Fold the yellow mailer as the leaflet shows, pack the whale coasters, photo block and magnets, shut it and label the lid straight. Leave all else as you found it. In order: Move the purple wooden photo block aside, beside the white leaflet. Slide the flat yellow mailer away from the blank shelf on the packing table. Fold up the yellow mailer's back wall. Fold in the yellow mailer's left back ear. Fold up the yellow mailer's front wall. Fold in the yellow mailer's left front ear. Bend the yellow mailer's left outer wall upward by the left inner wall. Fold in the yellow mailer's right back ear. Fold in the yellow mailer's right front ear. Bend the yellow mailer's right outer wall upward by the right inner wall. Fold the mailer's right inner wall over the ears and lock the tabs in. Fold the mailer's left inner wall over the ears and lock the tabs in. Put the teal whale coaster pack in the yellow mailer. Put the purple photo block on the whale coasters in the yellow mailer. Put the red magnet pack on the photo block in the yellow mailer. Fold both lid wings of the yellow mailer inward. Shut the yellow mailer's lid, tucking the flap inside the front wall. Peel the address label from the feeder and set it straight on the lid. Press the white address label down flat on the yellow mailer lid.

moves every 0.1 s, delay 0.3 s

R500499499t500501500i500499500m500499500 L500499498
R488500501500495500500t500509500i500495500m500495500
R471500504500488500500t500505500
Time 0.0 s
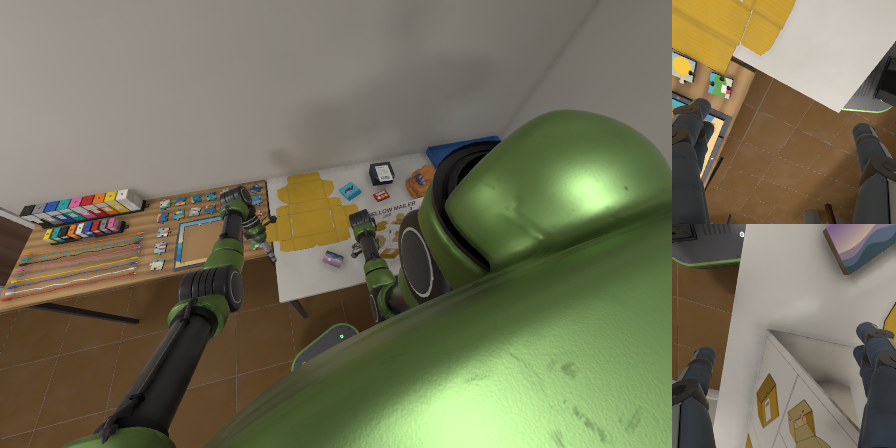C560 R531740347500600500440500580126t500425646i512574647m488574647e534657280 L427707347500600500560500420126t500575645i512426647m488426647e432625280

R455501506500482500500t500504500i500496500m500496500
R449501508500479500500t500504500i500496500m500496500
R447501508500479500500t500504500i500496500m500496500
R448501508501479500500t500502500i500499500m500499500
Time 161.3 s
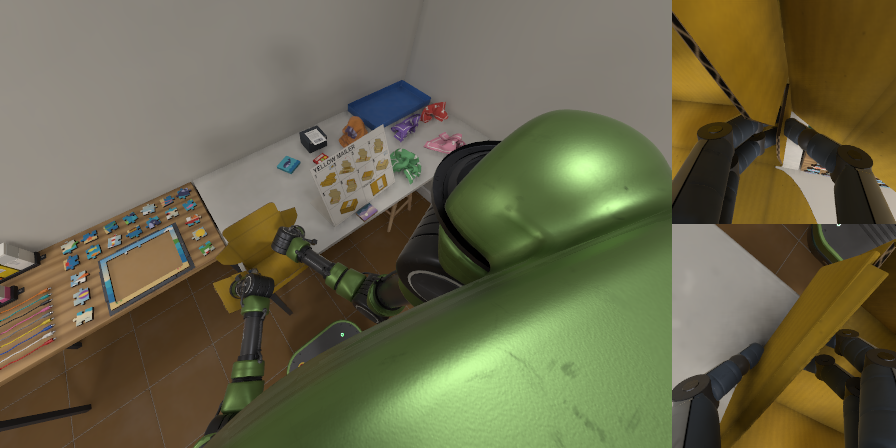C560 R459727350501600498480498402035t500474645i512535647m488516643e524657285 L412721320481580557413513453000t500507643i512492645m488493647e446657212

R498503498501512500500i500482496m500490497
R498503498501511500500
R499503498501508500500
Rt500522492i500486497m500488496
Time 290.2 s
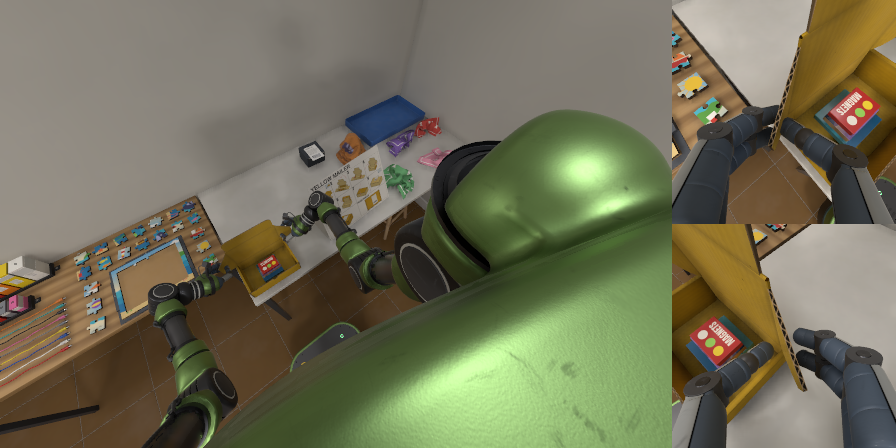C560 R442716368429569514512492599016t500483646i512516647m488517646e522653303 L389716326504568573599508487000t500504643i512491646m488487645e429654229

Rt500505500i500495500m500495500
Rt500505500i500495500m500495500
Rt500505500i500495500m500495500
Rt500505497i500497498m500496498
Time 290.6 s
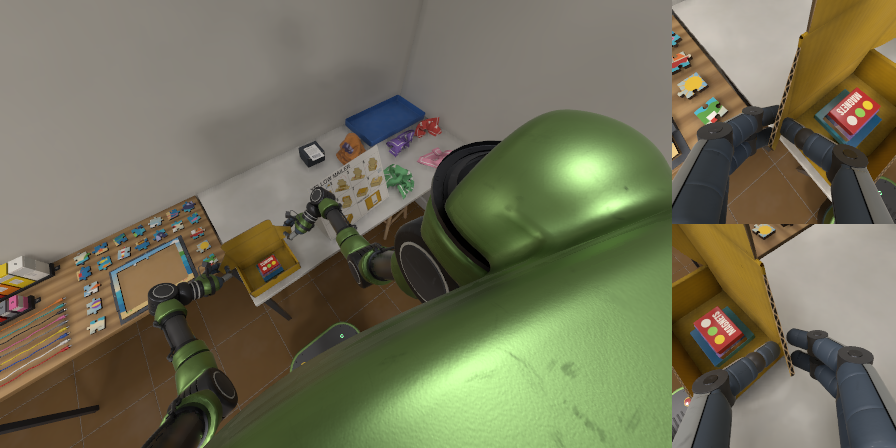C560 R445716368429570509506493600006t500488646i512510647m488512646e522652305 L389716326504568573599508487000t500504643i512491646m488487645e429654228

Rt500513493i500491495m500490495
Rt500520487i500485491m500484491
Rt500521487i500484491m500483491
R500499499500501500500t500521488i500484492m500483492
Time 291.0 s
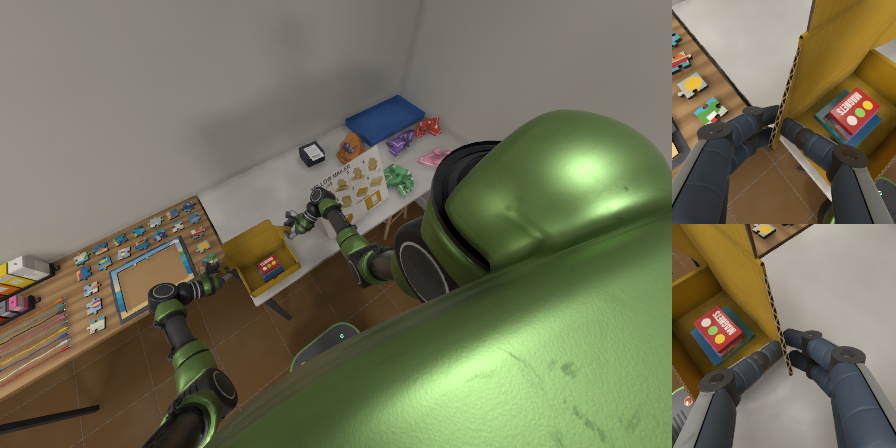C560 R445716368429570509506493600000t500491646i512507647m488510647e522652305 L389716326504568573599508487000t500504643i512492646m488487645e429654229

R500499496500507501500 L503500498501494500500
R501499492500515502500t500520489 L506500498501487499500
R501499488500520503500 L509500498501482498500
R500500487500522503500 L510500498501480498500
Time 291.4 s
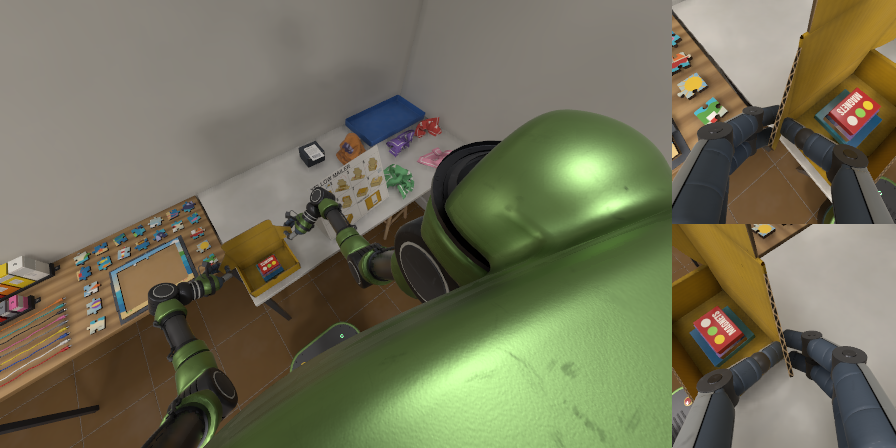C560 R445716368429570510507493600000t500493644i512506646m488509646e522652305 L389716326504568573599508487000t500504643i512492646m488487645e429654228

R499500488500522503500 L511500500502480499500
R497501488500522503500 L511501501503480499500
R495500488500521504500 L512501502503480499500
R494501488500521504500 L512501502503480499500
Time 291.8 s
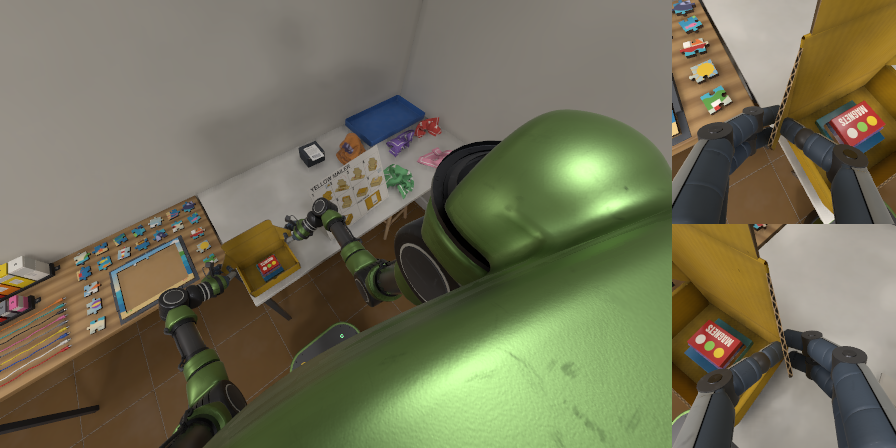C560 R444716365432568526531494595000t500493644i512506646m488508646e526655294 L391716326490568573599506509000t500504643i512492646m488487645e435656223

R493501489500521504500 L512501503503480499500
R492501489500522504500 L512502505503481499500t500488494i500526485
R491501490500521504500 L512502506503481499500
R490501491499521504500i500482491 L511502507503481499500
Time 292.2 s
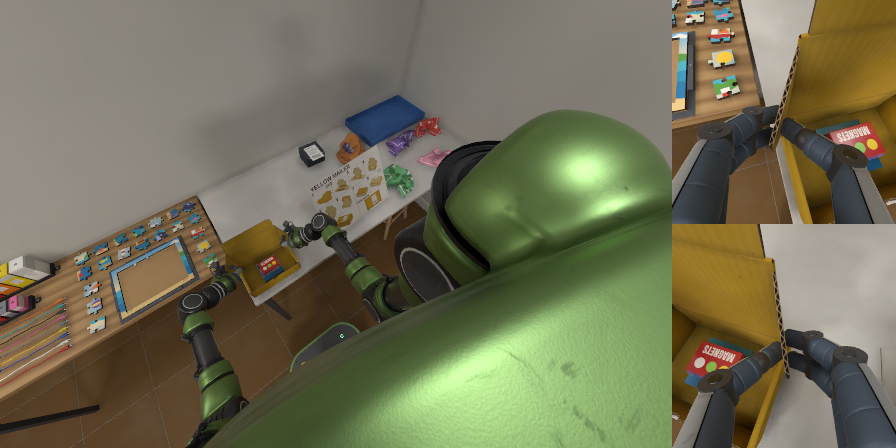C560 R443717362439566544555496583000t500493644i512507646m488508645e531657283 L394717327472566570594504534000t500504643i512491646m488487645e443657216

R489501492499521503500 L511502507503481499500
R489501492499520503500 L510502507503482499500
R491501494500514503500 L507501506502488499500
hold
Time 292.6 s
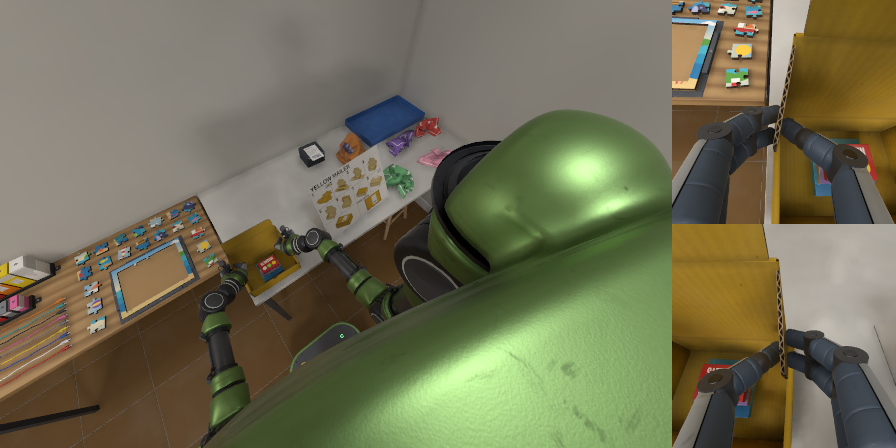C560 R440717360450564559576499565000t500493644i512508646m488507645e535657277 L397717329457564563583501556000t500504643i512491646m488488644e446657211

Ri500480490m500486493 L502501502
hold
hold
R501503497501498500500 L504505498501504502500
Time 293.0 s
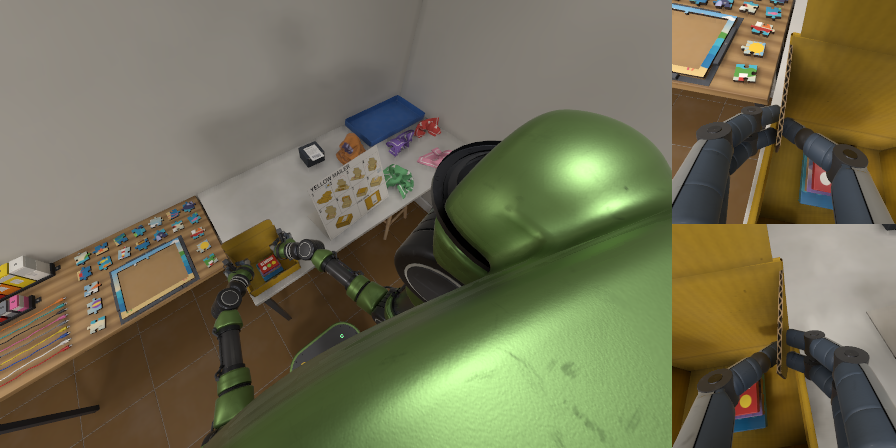C560 R438717358459563566585502552000t500493644i512508646m488507645e537657275 L399717330449563558574499567000t500504643i512491646m488488644e447657210

R504505494502497500500 L506508496503508503500
R506509491508497504500 L509511493508508507500i500528484m500504499
R506512488513497509500 L510514491513506510500
R507515487517497511500 L509517490515504512500i500526485m500503499
R508517488518497511500 L508519490515503513500
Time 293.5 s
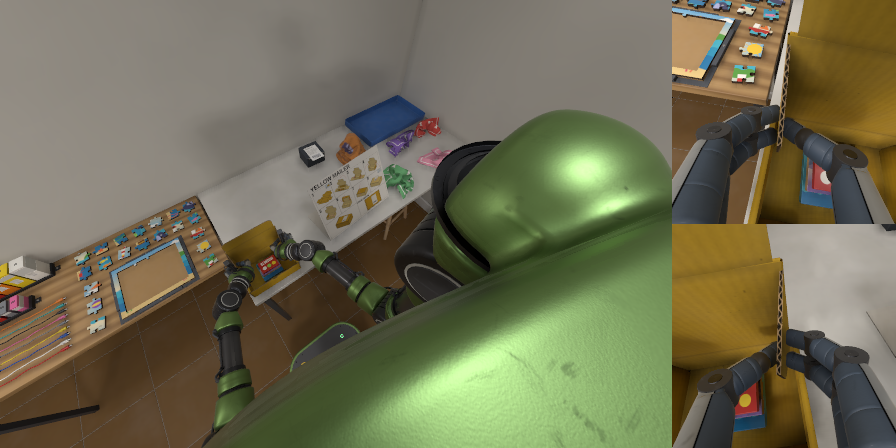C560 R439717358458562566585501553000t500493644i512508646m488507645e538657274 L400717329449561561576499565000t500504643i512490646m488489644e447657209

R507518490518496510500 L506520491515504514500
R506519491519496510500i500479490m500487494 L506520492516504514500i500528485m500502499
R505519493520495511500 L504520494516504515500
R505518495520496511500 L502520495516504515500i500527486
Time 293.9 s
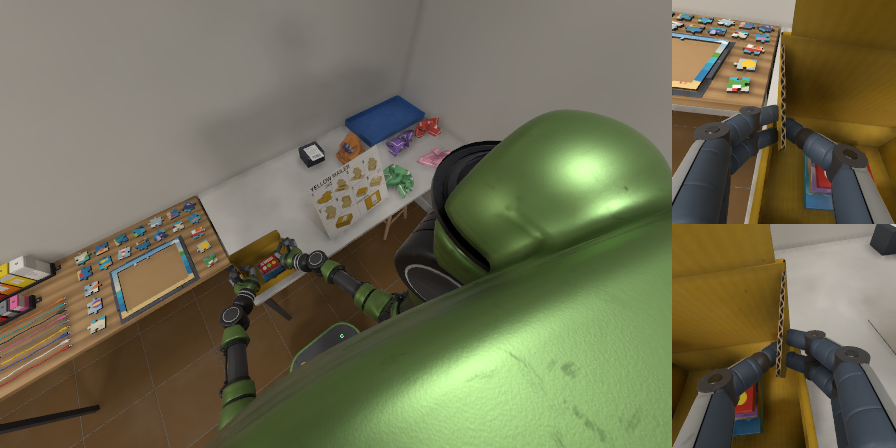C560 R441721354450544575583502555000t500493644i512508646m488506645e541657272 L402721326446543572580498560000t500504643i512489646m488489644e448657206

R503513498515497508500 L500514497512503512500
R501506499 Li500528485
R499501500504499501500 Li500529484
hold
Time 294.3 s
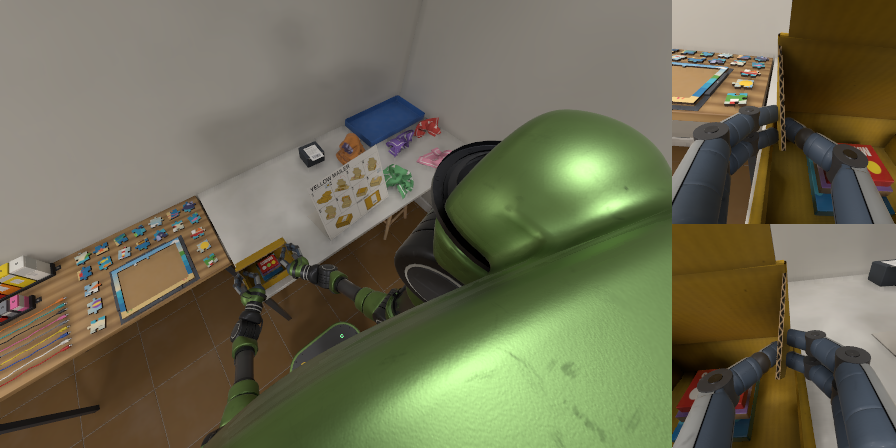C560 R444727352442518579581500559000t500493644i512509646m488507645e536657276 L404728323444518581582501557000t500504644i512489646m488489644e446657212

hold
hold
hold
Lt500491496i500520490m500501499
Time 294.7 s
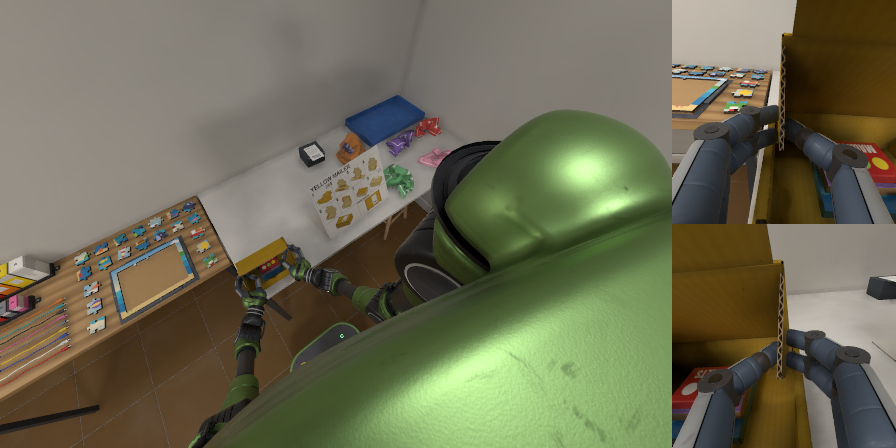C560 R445729351441510580580498559000t500493644i512508646m488507645e533657279 L404729322444510582583502556000t500504644i512490646m488489644e444657215

Lt500498499i500505498m500501500
Lt500501500i500499500m500499500
L501500500t500503500i500498500m500498500
Lt500504500i500498500m500496500
Lt500508500i500496499m500494500
Lt500512501i500493500m500489501
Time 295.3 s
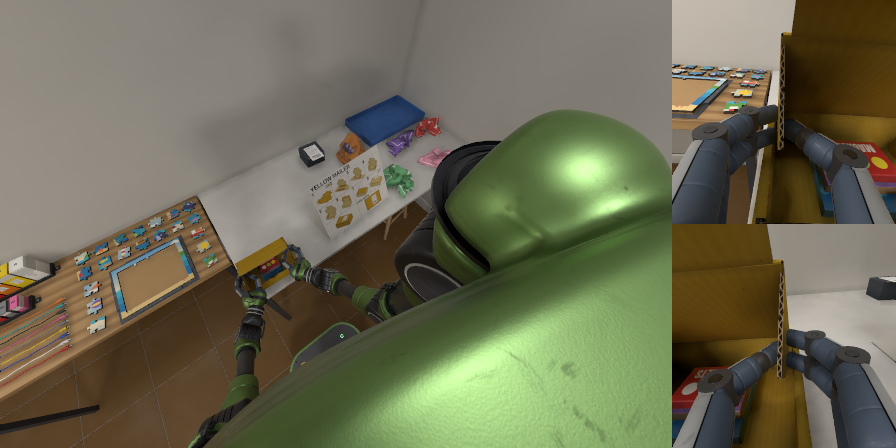C560 R445729351441510580580498559000t500493644i512508646m488507645e533657279 L404729322444510582583502556000t500505644i512488646m488488644e444657216

Lt500511501i500493500m500488502
Lt500508501i500494500m500489502
Lt500504501m500497501
Li500501500m500504500
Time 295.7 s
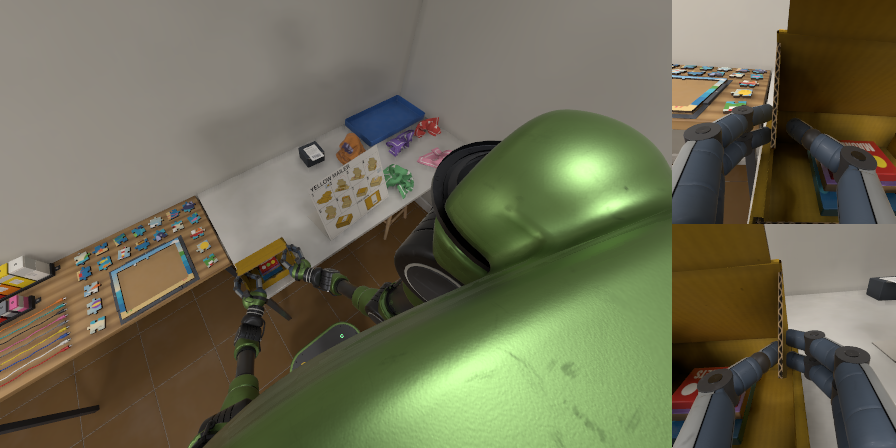C560 R444729351441510580580498560000t500493644i512508646m488507645e533657278 L404729322444510582583502556014t500513644i512482646m488481645e444657215

Li500503500m500507500
L504499495t500501500m500506500
L513496482i500503500
L523491470501504501500i500503500m500503500
